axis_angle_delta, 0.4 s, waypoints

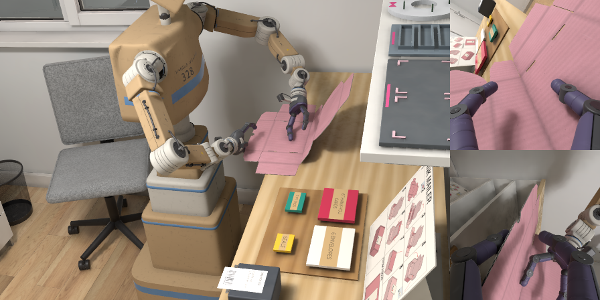R 314 -28 18, 30 92 -25, 7 23 97, 36, tips 0 -26 146, 0 26 147. L 482 -40 46, 10 -88 -46, -62 31 -72, 72, tips 0 43 146, 0 -45 147. Base. Camera 845 -1853 1140, -29 80 -53, 96 27 -11

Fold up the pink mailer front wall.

right position: 1.9 0.5 5.0; rotation: -0.58 -0.78 0.24 10.5; gripper: 3.6; thumb: 0.0 -0.1 0.0; index: 0.0 0.1 -0.1
left position: -0.1 0.0 -0.7; rotation: -0.11 -0.20 0.97 0.6; gripper: 9.0; thumb: 0.0 1.8 -0.1; index: 0.0 0.0 0.0
base: 0.0 0.0 0.1
